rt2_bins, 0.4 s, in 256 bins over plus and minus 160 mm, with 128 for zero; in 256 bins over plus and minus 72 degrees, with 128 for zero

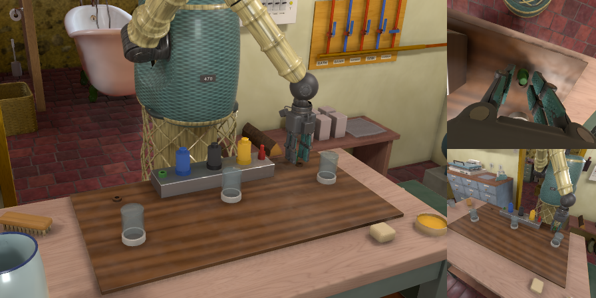R 599 183 45, 0 0 -100, -10 100 0, 36. Camera 1878 -522 731, -85 30 -42, 32 95 3

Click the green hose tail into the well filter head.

0 127 127 127 128 128 128 235
